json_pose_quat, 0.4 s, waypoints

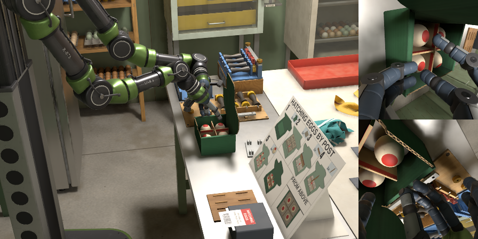R 566 167 105, 16 49 -85, -84 53 14, 126, tips 0 -73 146, 12 71 146, -12 70 147. L 576 169 97, 9 -66 -74, 10 -73 67, 4, tips 0 11 145, 12 -10 146, -12 -10 146. Base. Camera 540 -1610 1051, -4 87 -48, 100 2 -4
{"right": {"position": [0.566, 0.167, 0.105], "rotation": [0.194, -0.448, 0.852, 0.187], "gripper": 0.126, "thumb": [0.000, -0.073, 0.146], "index": [0.012, 0.071, 0.146], "middle": [-0.012, 0.070, 0.147]}, "left": {"position": [0.576, 0.169, 0.097], "rotation": [0.359, 0.931, 0.064, 0.025], "gripper": 0.004, "thumb": [0.000, 0.011, 0.145], "index": [0.012, -0.010, 0.146], "middle": [-0.012, -0.010, 0.146]}, "base": [0.000, 0.000, 0.000]}

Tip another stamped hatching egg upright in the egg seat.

{"right": {"position": [0.572, 0.142, 0.099], "rotation": [0.081, -0.506, 0.849, 0.126], "middle": [-0.012, 0.071, 0.146]}, "left": {"position": [0.576, 0.169, 0.095], "rotation": [0.358, 0.931, 0.064, 0.026], "gripper": 0.010, "thumb": [0.000, 0.011, 0.146], "index": [0.012, -0.016, 0.148], "middle": [-0.012, -0.016, 0.148]}}
